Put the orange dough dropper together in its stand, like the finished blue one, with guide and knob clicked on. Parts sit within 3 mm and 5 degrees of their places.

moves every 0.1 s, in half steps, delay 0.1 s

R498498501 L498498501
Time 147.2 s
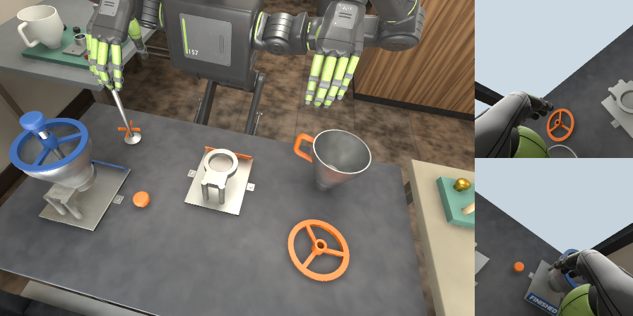C552 R448586375499600500473500404096t515488623i521606624m504606625r487607622l472604602e387556431 L545580360500600500527500596096t515512623i521394624m504394625r487393622l472396602e605575413

B498504500
B493514500
R502498503 L502498503 B485528500
B479540500
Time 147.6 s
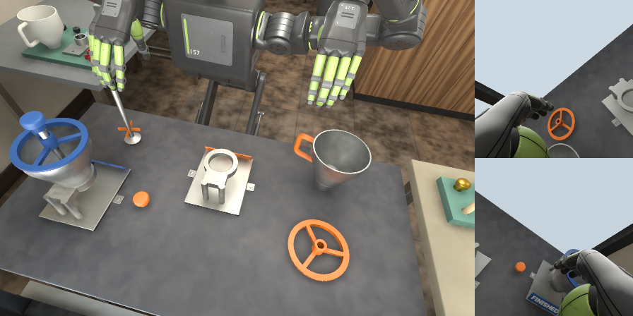C552 R453587375500600501473501404096t515488623i521606624m504606625r487607622l472604602e394556432 L549580361500600500527500596096t515512623i521394624m504394625r487393622l472396602e611575415

B475548500
B473551500
B474549499
B477543499
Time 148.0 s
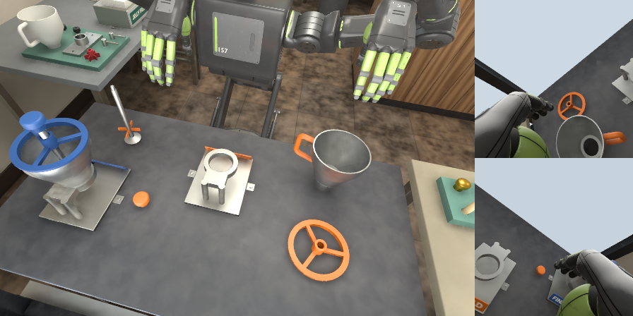C552 R479586381499600500473500404096t515488623i521606624m504606625r487607622l472604602e417556437 L575580367499600500527500596096t515512623i521394624m504394625r487393622l472396602e634575419

B482533500
B489521500
hold
L492498498
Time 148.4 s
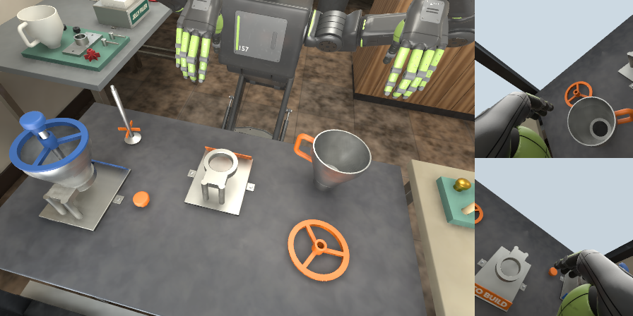C552 R490586384499600500473500404096t515488623i521606624m504606625r487607622l472604602e427556440 L586580369499600500527501596096t515512623i521394624m504394625r487393622l472396602e645575421

hold
hold
hold
hold
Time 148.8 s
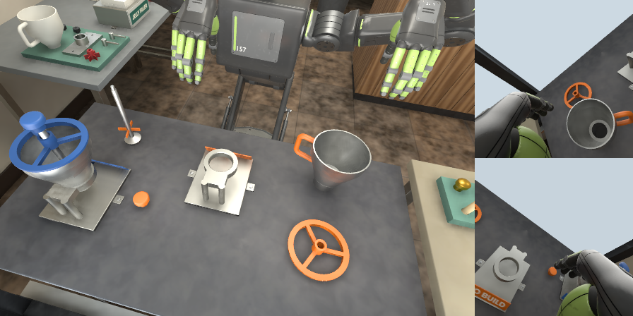C552 R488586383499600501473500404096t515488623i521606624m504606625r487607622l472604602e428556439 L585580369500600500527500596096t515512623i521394624m504394625r487393622l472396602e645575421

hold
hold
hold
hold
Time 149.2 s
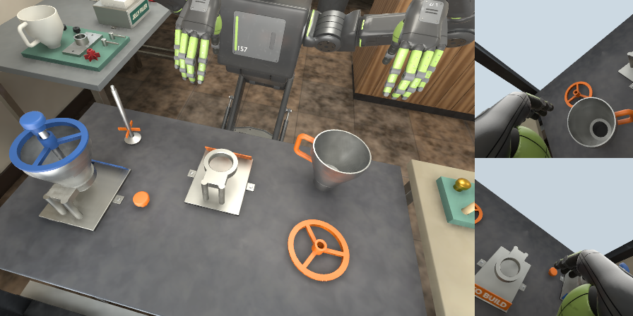C552 R488586383499600501473500404096t515488623i521606624m504606625r487607622l472604602e427556439 L585580369500600500527500596096t515512623i521394624m504394625r487393622l472396602e645575421

R479502504500498500500t500508501i500493501m500492500r500492500l500494503 L498510501497506502500t500492501i500507501m500508500r500508500l500506503
R454506506498494501500t500512501i500488501m500488500r500488500l500491505 L498526501493512504500t500489501i500512501m500512500r500512500l500509505
R424510509497492499500t500512501i500486501m500488500r500488500 L494542502490520507500t500488501i500514501m500512500r500512500
R404512510497490499500t500512500i500489500m500488500r500488500l501494503 L490550499485526507500t500488500i500512500m500512500r500512500l501506503
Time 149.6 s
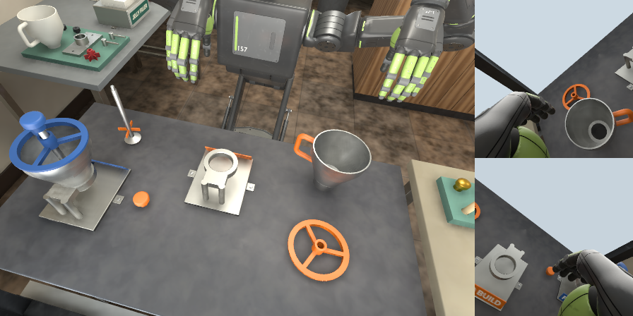C552 R480587384499600500476499403081t515499624i521594626m504595625r488596622l472597606e420560444 L584585369497600496535505594081t515502624i521406626m504405625r488404622l472403606e648581423

R393514512496488501500t500512500i500489500m500488500r500488500l501492503 L490558499484528508500t500488500i500511500m500512500r500512500l501508503
R393516512496488501500t500512500i500489500m500488500r500488500l501490502 L493562500485528510500t500488500i500511500m500512500r500512500l501510502
R393516512496488501500t500512500i500489500m500488500r500488500l500489501 L493564500485530510500t500488500i500511500m500512500r500512500l500511501
R392516510497488499500t500511500i500490500m500489500r500489500l500488500 L493564497485530510500t500489500i500512500m500512500r500512500l500512500
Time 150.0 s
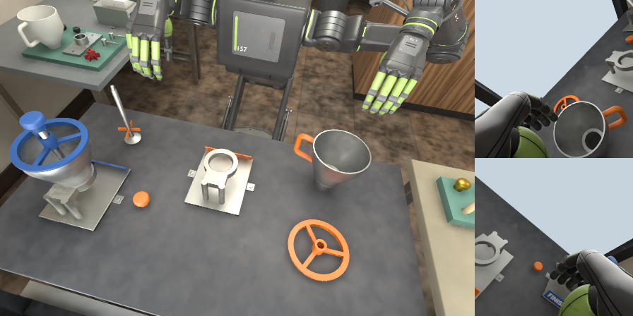C552 R457591386499600497485496401053t515513624i521580626m504581625r488581622l473585609e405571457 L582598368489598486553518583053t515488624i521420626m504419625r488419622l473415609e653595430

R389516510497488499500t500509499i500496499m500498499r500495500l500493500e455548574 L493564497485530510500t500490500i500505500m500511500r500510500l500512500
R392514510496488501500t500501500i500496500m500496500r500497500l500496500e466540572 L494558499487526509500t500493500i500506500m500505500r500505500l500505500
R399516511496488501500t500501500i500497500m500498500l500497500 L497548499490520507500t500498500m500503500r500503500l500505500
R414520511497490499500t501516496i500489498m500493499 L498536501493514504500t500501500i500502500l500502500
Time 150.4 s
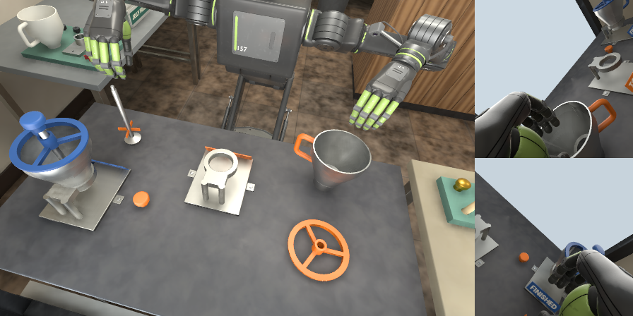C552 R435595388500600494494494400040t515519624i521574625m504575625r488575622l473577609e397581472 L581611367480596479566529569034t515478624i521428626m504429625r488428622l473425609e656606438

R442528507498492501500t500501500i500499500m500499500r500499500 L500520500t500493498i500505499m500503499
R471534502498494501500 Lt500499500i500501500m500501500
R490524499 Lt500493499i500504499m500502500
Ri500502500 L500498500t500502501i500498500m500499500
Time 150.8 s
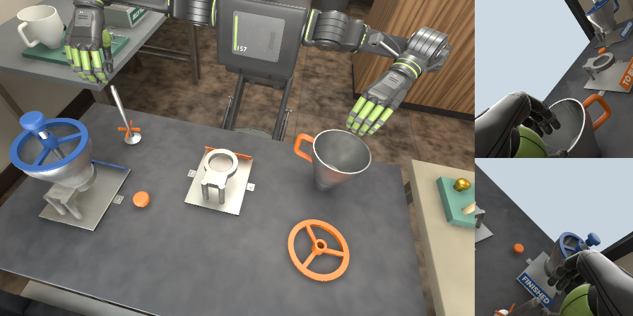C552 R426601389500600493499493400036t515521624i521572625m504573625r488574622l473576609e395586478 L581614367478595479568530567029t515475624i521431625m504431625r488429622l473427609e656607440

R501500502 Lm500499500
hold
hold
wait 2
L498498501
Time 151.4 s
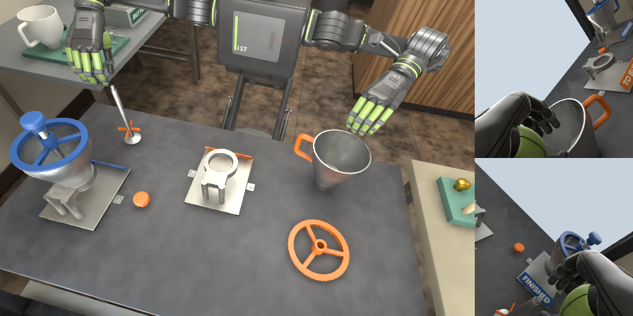C552 R427601389500600493499493400038t515520624i521573625m504574625r488574622l473576609e395586478 L581614367478595479568530567032t515476624i521430625m504430625r488429622l473427609e656607440

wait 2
L500498500
hold
L500506500t500495500i500504500m500505500r500505500l500505500e500512500
L500520500
L502534499498500501500t500495500i500504500m500505500r500505500l500505500
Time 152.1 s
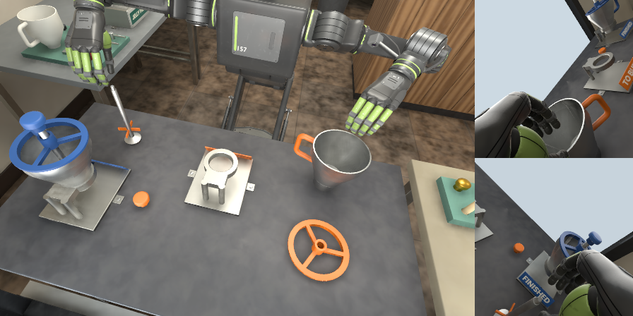C552 R427601389500600493499493400038t515520624i521573625m504574625r488574622l473576609e395587478 L581616367478595479568530567025t515473625i521432625m504433625r488433622l473431609e656609440

L502550499t500495500i500504500m500505500r500505500l500505500
L500552500t500496500i500504500m500505500r500505500l500505500
L500544500t500496500i500504500m500505500r500505500l500505500
L500526500t500495500i500504500m500505500r500505500l500505500
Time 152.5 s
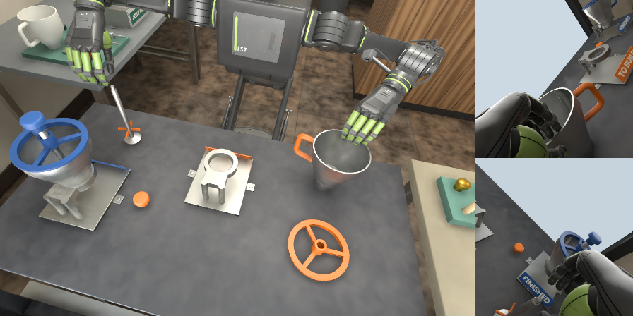C552 R427601389500600493499493400038t515520624i521573625m504574625r488574622l473576609e395587478 L581626367478595478568531566015t515468625i521437625m504439625r488438622l472436609e656612444

L500512500t500495500i500504500m500505500r500505500l500505500
Lt500495500i500504500m500505500r500505500l500499500
Lt500499500i500505500m500505500r500505500l500498500
Lt499501500i500505500m500505500r500505500
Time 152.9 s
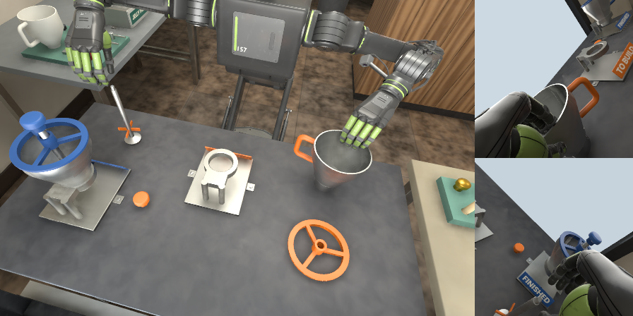C552 R427601389500600493499493400038t515520624i521573625m504574625r488574622l473576609e395587478 L581627367478595478568531566005t516464625i521442625m504445625r488444622l473437609e656612445

Li500505500m500505500r500505500
Lt500498500i500501500m500500499r500504500l500501500
Lt501483494i500507497m500502498
Lt503470487i499513494m500505496l500502500
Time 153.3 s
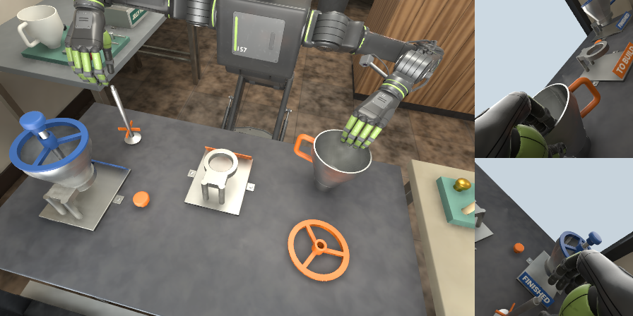C552 R427601389500600493499493400038t515520624i521573625m504574625r488574622l473576609e395587478 L581627367478595478568531566002t515463625i521445625m504448625r487448622l472438609e656612445

Lt504465482i499518491m501509496r501507497l500502499
Li498519490m501509495r501508496l500503499
Lt503466482
Li495518491m500507496l500501500
